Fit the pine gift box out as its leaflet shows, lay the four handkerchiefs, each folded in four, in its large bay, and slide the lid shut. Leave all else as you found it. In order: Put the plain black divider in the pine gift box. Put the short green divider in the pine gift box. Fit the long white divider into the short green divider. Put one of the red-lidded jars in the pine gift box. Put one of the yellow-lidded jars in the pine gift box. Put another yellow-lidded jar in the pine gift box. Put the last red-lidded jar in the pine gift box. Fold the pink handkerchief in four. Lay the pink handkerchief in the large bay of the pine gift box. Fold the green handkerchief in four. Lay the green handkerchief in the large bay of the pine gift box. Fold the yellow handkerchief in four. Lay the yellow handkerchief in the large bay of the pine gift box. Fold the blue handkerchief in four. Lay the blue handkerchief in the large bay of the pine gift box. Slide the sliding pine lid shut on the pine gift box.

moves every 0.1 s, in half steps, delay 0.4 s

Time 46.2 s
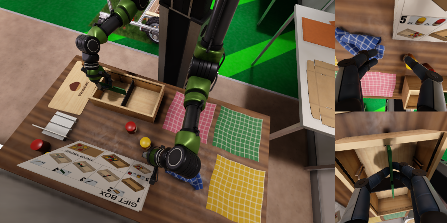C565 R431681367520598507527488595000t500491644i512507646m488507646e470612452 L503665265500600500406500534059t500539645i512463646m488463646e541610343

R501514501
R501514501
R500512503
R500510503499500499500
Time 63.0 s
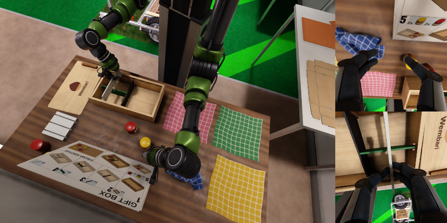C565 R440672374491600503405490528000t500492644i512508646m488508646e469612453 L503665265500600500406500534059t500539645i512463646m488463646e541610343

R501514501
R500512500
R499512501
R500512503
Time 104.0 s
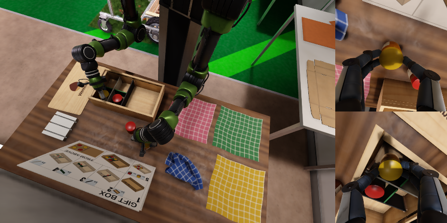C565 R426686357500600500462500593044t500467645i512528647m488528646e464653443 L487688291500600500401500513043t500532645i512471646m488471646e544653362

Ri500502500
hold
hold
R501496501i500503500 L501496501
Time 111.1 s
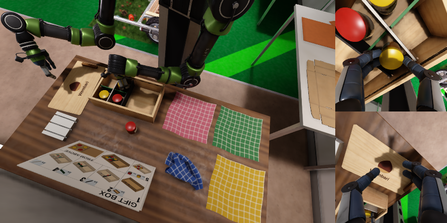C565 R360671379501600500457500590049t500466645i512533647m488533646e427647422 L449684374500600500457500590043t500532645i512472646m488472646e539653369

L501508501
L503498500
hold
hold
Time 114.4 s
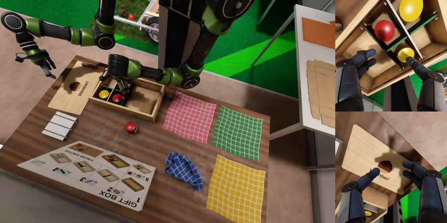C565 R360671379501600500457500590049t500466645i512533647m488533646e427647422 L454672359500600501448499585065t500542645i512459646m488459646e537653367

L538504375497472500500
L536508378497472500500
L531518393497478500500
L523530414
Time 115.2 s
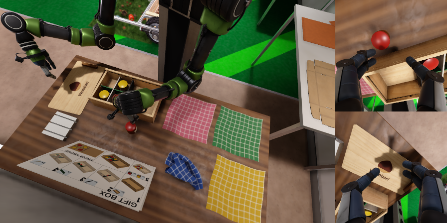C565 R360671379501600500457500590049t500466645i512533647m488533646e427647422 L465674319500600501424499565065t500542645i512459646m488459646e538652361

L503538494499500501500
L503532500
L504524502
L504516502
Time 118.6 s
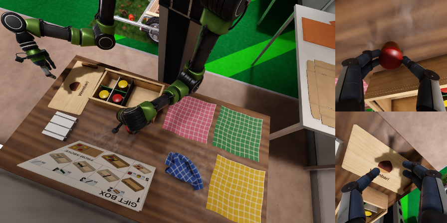C565 R360671379501600500457500590049t500466645i512533647m488533646e427647422 L466687311500600500423500564043t500531645i512471646m488470646e538652360

L498430510
L494428520500502500500
L486428532500506500500
L476436550500510500500
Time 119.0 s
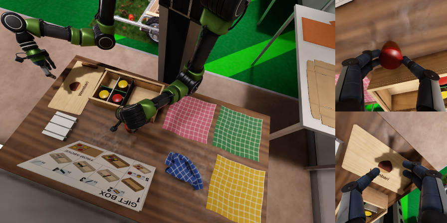C565 R360671379501600500457500590049t500466645i512533647m488533646e427647422 L466680311500600500423500564043t500531645i512471646m488470646e537652358

L466446568500514500500
L455466587500518500500
L449482598500522500500
L445492605500524500500
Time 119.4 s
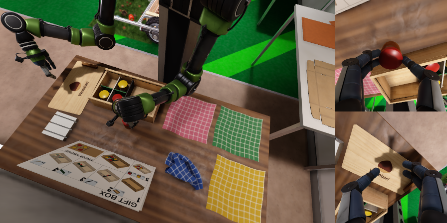C565 R360671379501600500457500590049t500466645i512533647m488533646e427647422 L465669313500600500424500565043t500531645i512471646m488470646e534651356

L442496608501524501500
L442498608503524500500
L442498608503524500500
L442498608501526501500
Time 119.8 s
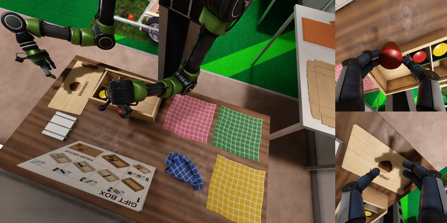C565 R360671379501600500457500590049t500466645i512533647m488533646e427647422 L458662326500600499430501572043t500531645i512471646m488470646e531651357

L445498608501526501500
L449496603501522501500
L454496596501518501500
L460498588501516501500
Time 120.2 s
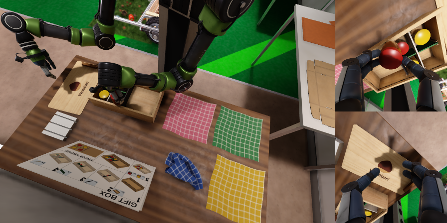C565 R360671379501600500457500590049t500466645i512533647m488533646e427647422 L448662344500600500441501581043t500531645i512471646m488470646e526650360

L463498583501514501500
L464500578501512501500
L467504576500512500500
L474516560
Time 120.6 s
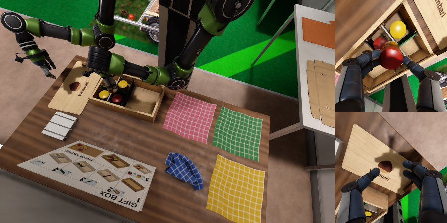C565 R360671379501600500457500590049t500466645i512533647m488533646e427647422 L439662361500600500452500588043t500531645i512471646m488470646e520649363

L485532539
L494542520501502501500
L498548507
L503550503
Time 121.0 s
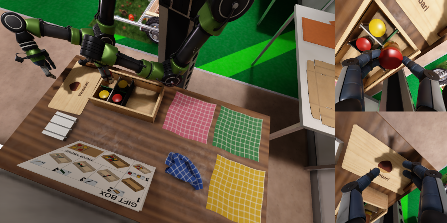C565 R360671379501600500457500590049t500466645i512533647m488533646e427647422 L432662374500600500459500591043t500531645i512471646m488470646e515647367

L504550502
L503546500
L501540501
L503530500
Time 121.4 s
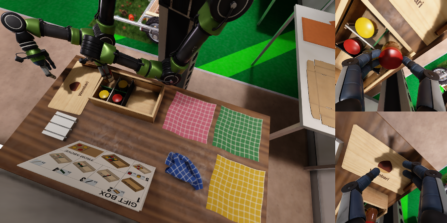C565 R360671379501600500457500590049t500466645i512533647m488533646e427647422 L430669379500600500461500592043t500531645i512471646m488470646e516647368

L503520500
hold
hold
hold
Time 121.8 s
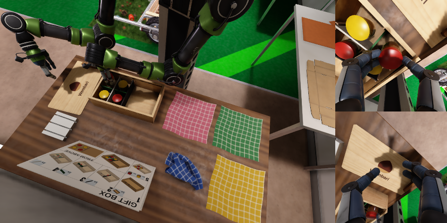C565 R360671379501600500457500590049t500466645i512533647m488533646e427647422 L430677379500600500461500592043t500531645i512471646m488470646e519648368

hold
hold
L503500500
L504502502
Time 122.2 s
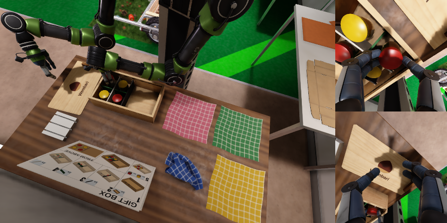C565 R360671379501600500457500590049t500466645i512533647m488533646e427647422 L430680379500600500461500592043t500531645i512471646m488470646e519649368

L504506502
L503506500
L503508500
L503508500
L503508500
L501508501
L503508503
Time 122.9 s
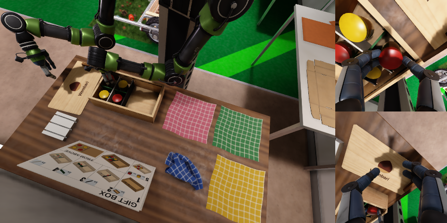C565 R360671379501600500457500590049t500466645i512533647m488533646e427647422 L430681379500600500461500592043t500531645i512471646m488470646e520649368

L504508502499502501500
L504508502
L503508500
L503508500
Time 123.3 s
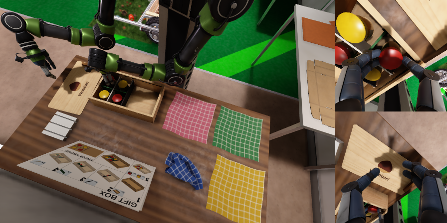C565 R360671379501600500457500590049t500466645i512533647m488533646e427647422 L430682379500600500461500592043t500531645i512471646m488470646e520649368

L503508500
L503508500
L503508500
L503508500
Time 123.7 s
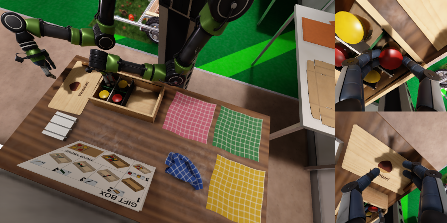C565 R360671379501600500457500590049t500466645i512533647m488533646e427647422 L430684380500600500462500593043t500531645i512471646m488470646e521649368

L504506502
L504508502
L503498500
hold
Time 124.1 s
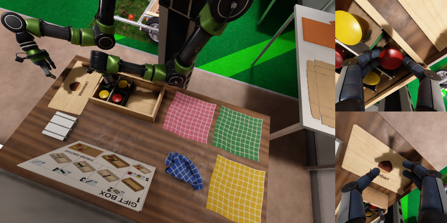C565 R360671379501600500457500590049t500466645i512533647m488533646e427647422 L430686380500600500462500593043t500531645i512471646m488470646e521649368

hold
hold
hold
hold
Lt500493499i500506499m500506499
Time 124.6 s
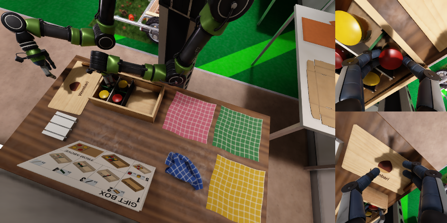C565 R360671379501600500457500590049t500466645i512533647m488533646e427647422 L430686380500600500462500593043t500531645i512471646m488470646e521649368

Lt500499500i500501500m500501500
Lt500501500i500498500m500498500
L504500502t500502500i500497500m500498500
Li500498500m500498500
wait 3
R503496500 L503496500
R503488500e499490499 L503488500e497490500
R503476500e499478499 L503476500e497476500
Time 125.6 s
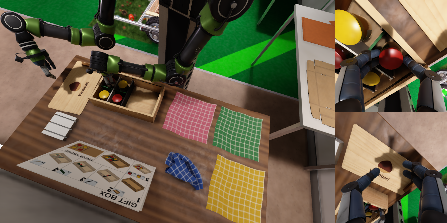C565 R360671379501600500457500590049t500466645i512533647m488533646e427647422 L430686380500600500462500593049t500534645i512468646m488467646e521649368

R503462500e500462500 L501464501e497462500
R503450500e499452499 L501452501i500499500e497452500
R503438500e496446498 L501440501t500501500e496446498
R503434500e496444498 L503434500e496444498
R501434501e496444498 L503434500e496444498
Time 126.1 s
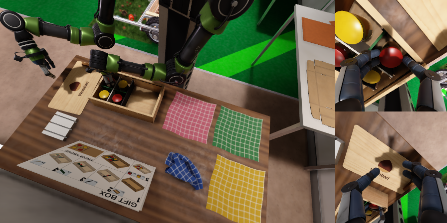C565 R360669379501600500457500590049t500466645i512533647m488533646e427646422 L430684380500600500462500593049t500534645i512468646m488467646e521648368

R501438501e497444500 L503440500m500499500e497444500
R501442501e497444500 L503442500e497444500
R503442500e499444499 L503442500e497444500
R503444500e500444500 L503446500e497444500
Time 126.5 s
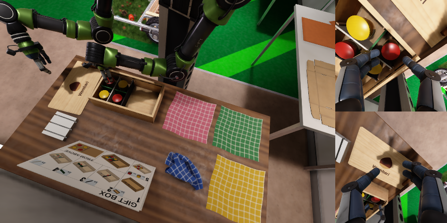C565 R360659379501600500457500590049t500466645i512533647m488533646e427638422 L430674380500600500462500593050t500534645i512467646m488467646e521640368

R504444502e500444500 L503444500e497444500
R504444502e500444500 L503444500e497444500
R504442502e499444499 L503442500e497444500
R503444500e499444499 L503446500e497444500
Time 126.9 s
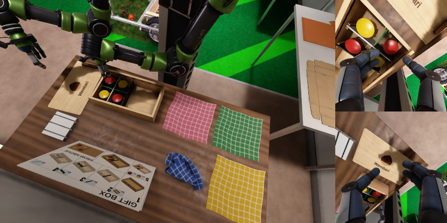C565 R360650379501600500457500590049t500466645i512533647m488533646e427629422 L430665380500600500462500593050t500534645i512467646m488467646e521631368

R503442500e499444499 L501444501e497444500
R503444500e499444499 L503444500e497444500
R503442500e499444499 L503442500e497444500
R503442500e499444499 L504444502e499444499
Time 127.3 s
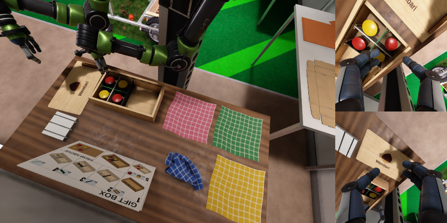C565 R360640379501600500457500590049t500466645i512533647m488533646e427619422 L430655379500600500462500593050t500534645i512467646m488467646e521621368

R503442500e499444499 L504444502e497444500
R503444500e499444499 L504446502e497444500
R503446500e500446500 L503448500e499444499
R504454502e501446501 L503454500e500446500
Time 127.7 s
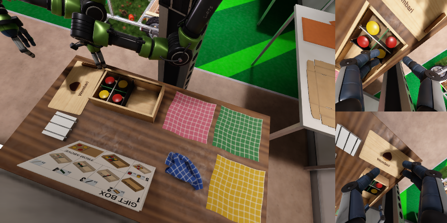C565 R360631379501600500457500590049t500466645i512533647m488533646e427610422 L430646379500600500462500593050t500534645i512467646m488467646e521612368

R504464502e504454502 L503464500e500454500
L503478500
hold
hold
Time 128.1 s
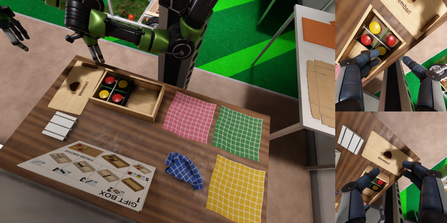C565 R360622379501600500457500590049t500466645i512533647m488533646e427601422 L430637380500600500462500593050t500534645i512467646m488467646e521603368

R503496500
hold
hold
B500501500
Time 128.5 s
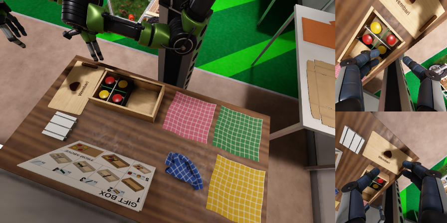C565 R360619379501600500457500590049t500466645i512533647m488533646e427596422 L430634379500600500462500593050t500534645i512467646m488467646e521597368

B497506503
B493515507
B488524511
B483533514
B479541518
B476548521
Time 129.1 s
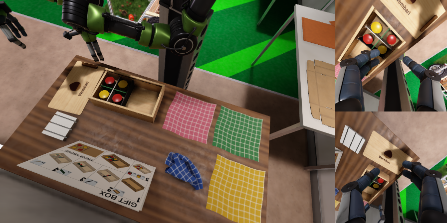C565 R361620378501600500457500590049t500466645i512533647m488533646e428596421 L431634379500600500462500592050t500534645i512467646m488467646e523597368

B473553524
B471557525
B469560527
B469561527
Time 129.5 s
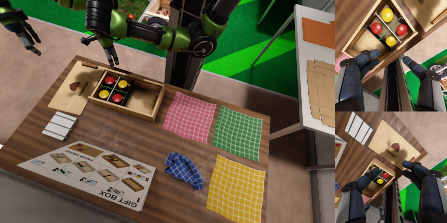C565 R381619368501600500452500588049t500466645i512533647m488533646e444596416 L451634373500600500457500590050t500534645i512467646m488467646e540598367

B469560527
B470559527
B471556526
B473551523
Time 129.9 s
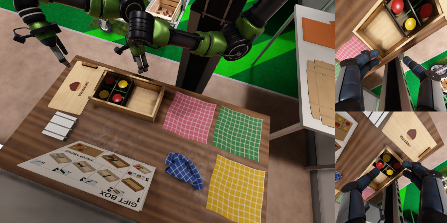C565 R413619354501600500446500584049t500466645i512533647m488533646e471596407 L482634364500600500450500587050t500534645i512467646m488467646e570597365

B477545520
B481539517
B485531514
B489522510
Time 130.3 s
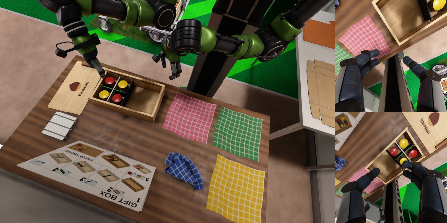C565 R447619343501600501439500579049t500466645i512533647m488533646e500596400 L515634359499600500444500583050t500534645i512467646m488467646e602597366

B494513506
hold
hold
hold
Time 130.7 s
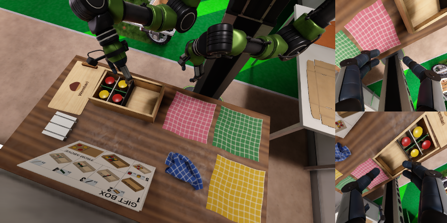C565 R468619338500600501436500576049t500466645i512533647m488533646e520595397 L536634356499600500440500580050t500534645i512467646m488467646e624597369

hold
hold
hold
hold
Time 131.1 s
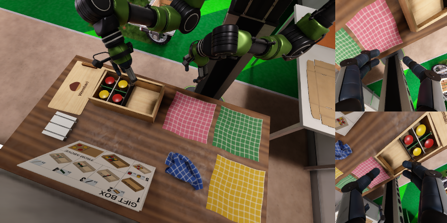C565 R470619337501600501435500576049t500466645i512533647m488533646e523595396 L537634356500600500439500579050t500534645i512467646m488467646e628597369

hold
hold
hold
hold
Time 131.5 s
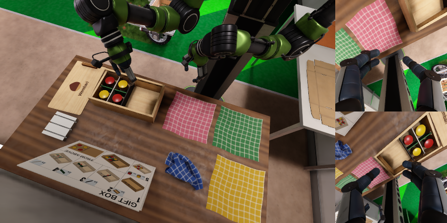C565 R470619337501600500435500576049t500466645i512533647m488533646e524596396 L538634356500600500439500580050t500534645i512467646m488467646e628597369

hold
hold
R510504502499496501500 L507504499499502501500
R516512502497492503500 L511510495496504501500
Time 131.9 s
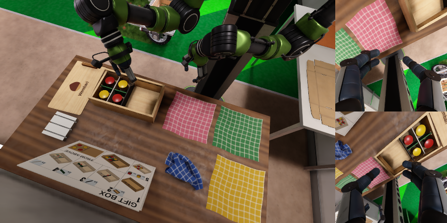C565 R470619337501600500435500576049t500466645i512533647m488533646e523596396 L537634356500600500439500579050t500534645i512467646m488467646e628597369

R528528501496484504500 L520522486490508501500
R541540500491476505500 L529532481486512502500
R555554500488468508500 L539544474482516504500
R566566500487462510500 L546554470479518504500
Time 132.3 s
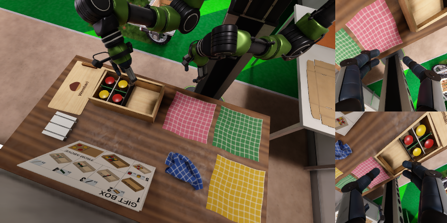C565 R470619337501600500434500575049t500466645i512533647m488533646e524596396 L538634356499600499440500580050t500534645i512467646m488467646e628597369

R574572502486460511500 L550558466477520505500
R575576500486458511500 L552560464474520505500
R574576502486458511500 L550560463474520505500
R571576502486456511500 L550562463474522505500
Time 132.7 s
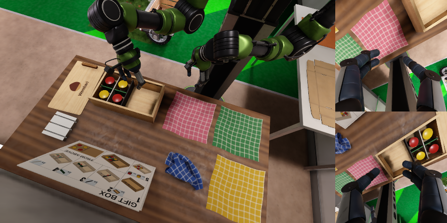C565 R476627337497600495424501565049t500466645i512533647m488533646e529598400 L542640352498600491445506584050t500534645i512467646m488467646e632599370

R569576503486456511500 L549562464476522504500
R568572504486456511500 L548560466479522504500
R561564506491456511500 L540552470484522501500
R551552507495456513500 L532542475492522497500
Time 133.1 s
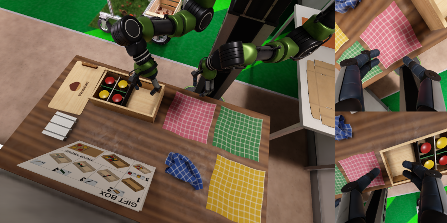C565 R488639336493599486411500545049t500466645i512533647m488533646e540600406 L550650346493597478455517588050t500534645i512467646m488467646e641600373

R541546505498456513500 L527536479497522494500
R538544505501456513500 L523532481500520492500
R537544507501456513500 L523532481500520492500
R537544509501456513500 L523532481500520492500
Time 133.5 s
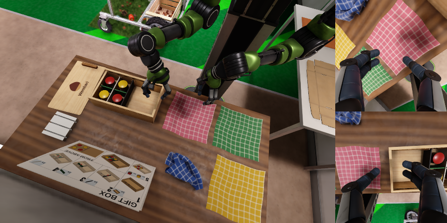C565 R499651336491597478402496521049t500466645i512533647m488533646e547601413 L557660340488594469466526591050t500534645i512467646m488467646e648601375

R538544511501456513500 L524534482500522492500
R537542509501456513500 L523534484502522493500
R537542509501454513500 L522532482502522493500
R537542509502454514500 L522532482500522492500
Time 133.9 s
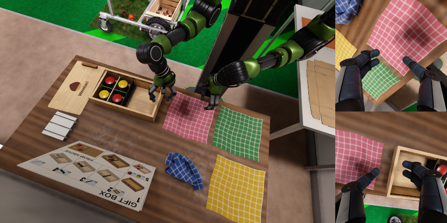C565 R505659337490596475401489496049t500466645i512533647m488533646e550601415 L561666336489595470478527594050t500534645i512467646m488467646e648601375

R537544509502456514500 L522532479500522492500
R537544509502456514500 L522534482500522492500
R534544509503456511500 L522534482499522493500
R534544509503456511500 L522534485502522493500
